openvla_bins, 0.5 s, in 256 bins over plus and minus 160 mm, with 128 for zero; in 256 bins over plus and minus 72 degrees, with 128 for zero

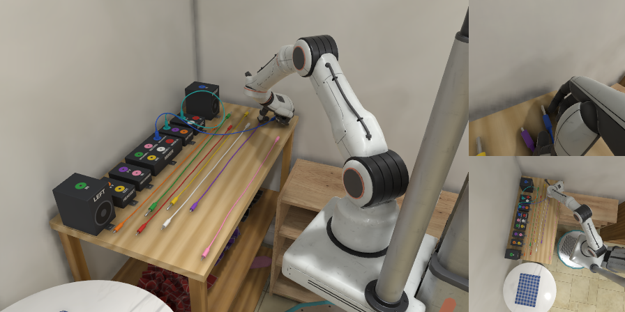R 170 -156 1664, -12 54 84, 95 -18 25, 27, tips 24 33 154, 23 101 156, 9 62 105, -14 57 94, -31 55 84. Base. Camera 1620, 1 -84 -55

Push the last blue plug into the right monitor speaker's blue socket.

127 127 127 128 128 128 30 129 134 128 129 121 128 128 128 128 128 128 128 128 128 128 128 128 128
